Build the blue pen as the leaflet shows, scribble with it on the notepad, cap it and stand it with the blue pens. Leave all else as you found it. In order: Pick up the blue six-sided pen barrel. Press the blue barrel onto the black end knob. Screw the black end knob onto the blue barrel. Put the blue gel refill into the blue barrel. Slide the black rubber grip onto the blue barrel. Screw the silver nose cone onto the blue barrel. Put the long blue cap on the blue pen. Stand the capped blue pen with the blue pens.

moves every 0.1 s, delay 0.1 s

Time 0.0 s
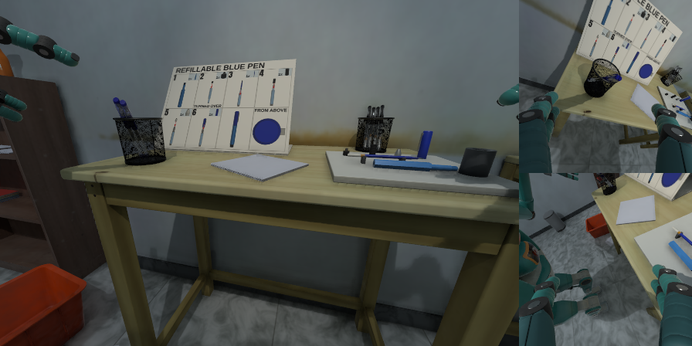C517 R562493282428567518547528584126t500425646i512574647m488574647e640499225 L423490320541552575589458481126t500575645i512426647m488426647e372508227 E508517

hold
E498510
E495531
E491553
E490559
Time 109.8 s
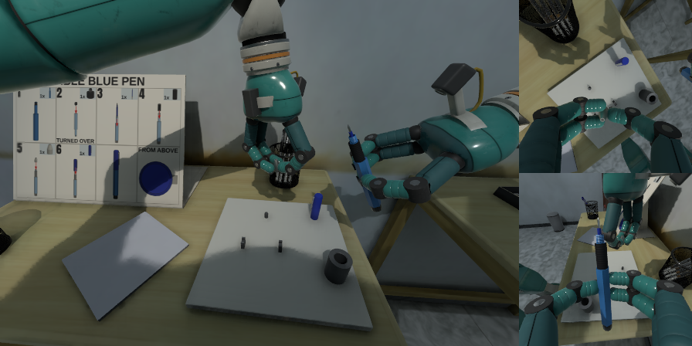C531 R533535302415552510512501599009t500485630i512511629m488511630e616450256 L508537317517598498572486432001t500510629i512492630m488492631e430498291 E506532

R496499500 L505456484492480485500
R496500500 L517463483490479484500
R496500501 L525471483489480485500
R496500501 L525482486491486489500
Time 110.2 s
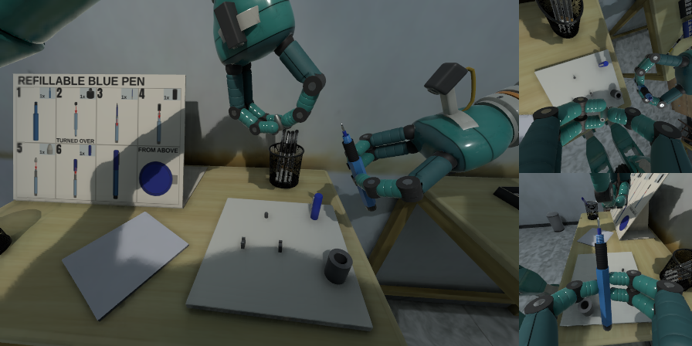C531 R531535302415552510512501599009t500485630i512511629m488511630e615450257 L510518310539592496583463458001t500510629i512493630m488492631e425499290 E506532

R496500501 L522491491495493494500
R495500500 L517499495
R496500500 L511504498e506499502
L506503499500500500500
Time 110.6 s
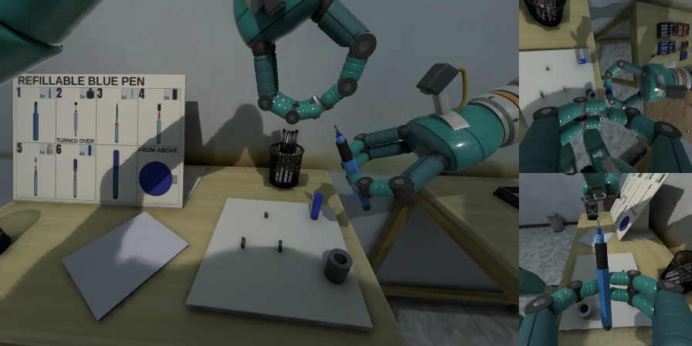C531 R529535302415552510512501599009t500485630i512511629m488511630e615450258 L519513305549587494583451473001t500510629i512493630m488492631e430501289 E506532

hold
L500500500
R500500500
L500501500500500501500
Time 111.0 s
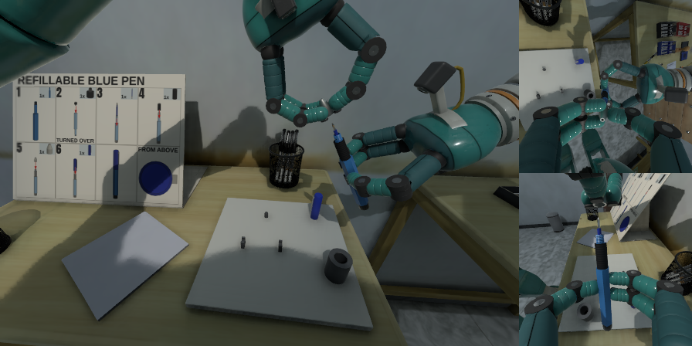C531 R529534302415552510512501599009t500485630i512511629m488511630e615450258 L521513305549587494583451473001t500510629i512493630m488492631e431500290 E506532

L502503499502499505500
L504504498503499509500
R500500500 L504505499502499508500
L503505500
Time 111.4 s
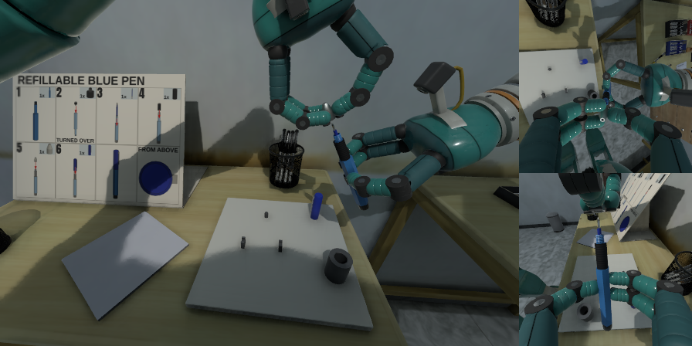C531 R529534302415552510512501599009t500485630i512511629m488511630e615450258 L522514305542591497587459472001t500510629i512493630m488492631e433498291 E506532

L503505500
L503505499
L503505499
L503505500
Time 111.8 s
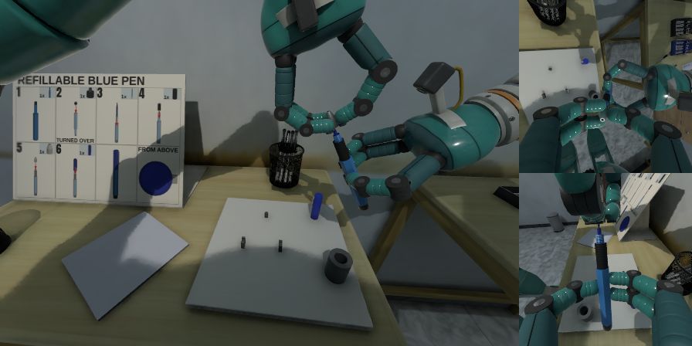C531 R529535302415552510512501599009t500485630i512511629m488511630e615450258 L523517305540591497588460473001t500510629i512493630m488492631e435498291 E506532

hold
hold
hold
L499501499500500495500t500498499m500503497
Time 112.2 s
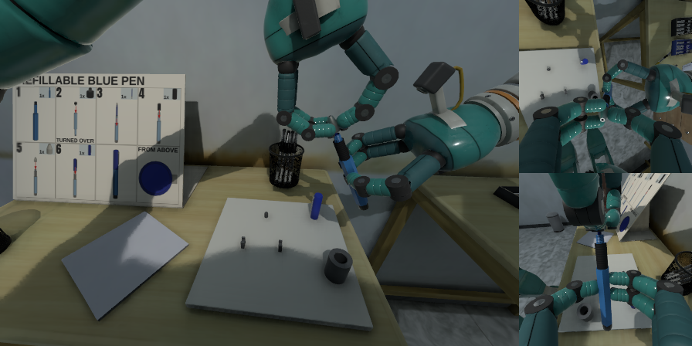C531 R529534302415552510512501599009t500485630i512511629m488511630e615450258 L524518305540591497588460473001t500510629i512493630m488492631e436499291 E506532

L499502499499500490500
L499503500499500489500
L500501500499500492500m500502500
L501501500499500496500
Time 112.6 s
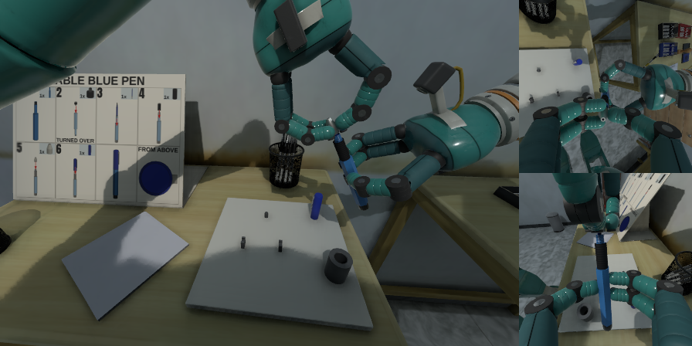C531 R529534302415552510512501599009t500485630i512511629m488511630e615450258 L524519304551586496582450473001t500510629i512493630m488493629e432504288 E506532

L501502500
L501502500
L502500499
hold
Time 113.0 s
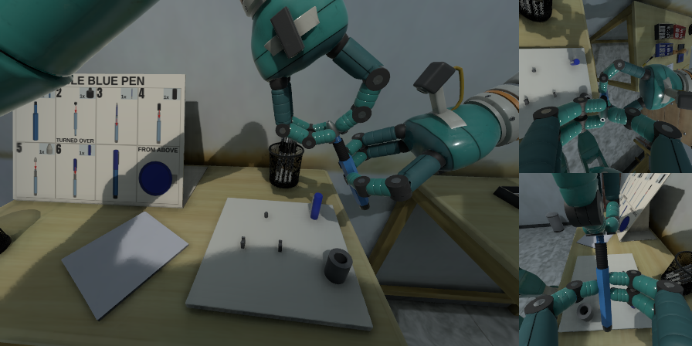C531 R529535302415552510512501599009t500485630i512511629m488511630e615450258 L524519304553585495581448474001t500510629i512493630m488492631e430505287 E506532

L502500500
L502500500501500503500
L501500500501500507500
L501500500501500509500
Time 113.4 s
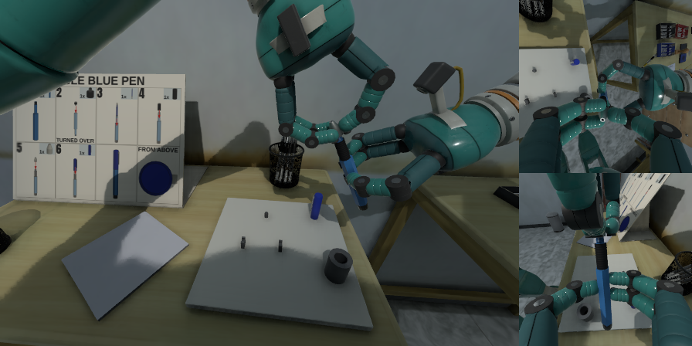C531 R529534302415552510512501599009t500485630i512511629m488511630e615450258 L525519304550586496583450473001t500510629i512493630m488492631e432505288 E506532

L501502500501500509500
L500502500501500506500
L500503500
hold
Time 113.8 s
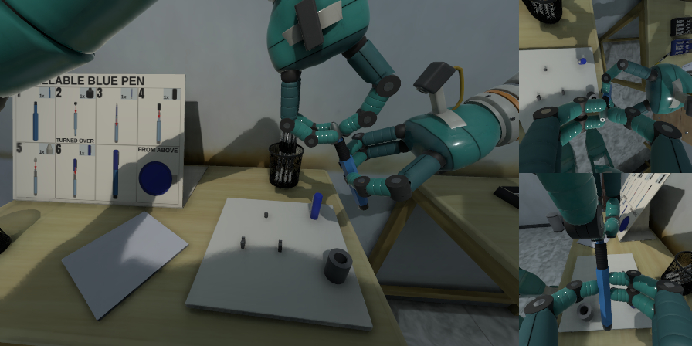C531 R529534302415552510512501599009t500485630i512511629m488511630e614450258 L525520304541591497587460473001t500510629i512493630m488492631e436500290 E506532

hold
hold
L500500499512522499500
L500501498524543498500
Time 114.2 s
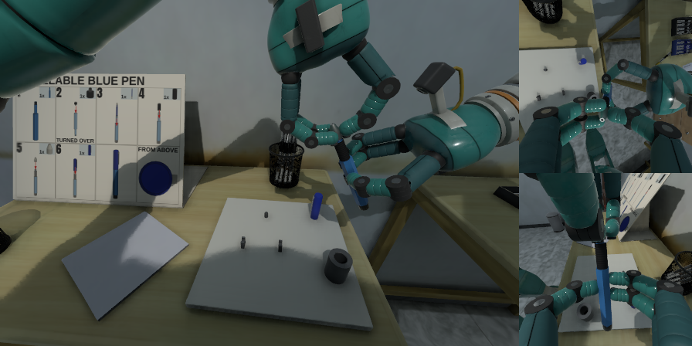C531 R529535302415552510512501599009t500485630i512511629m488511630e615450258 L525520304541591497586460469001t500510629i512493630m488492631e436500290 E506532

L499501498529551497500
L499501499529551497500
L498501499529551497500
L498501499529552497500e483491501
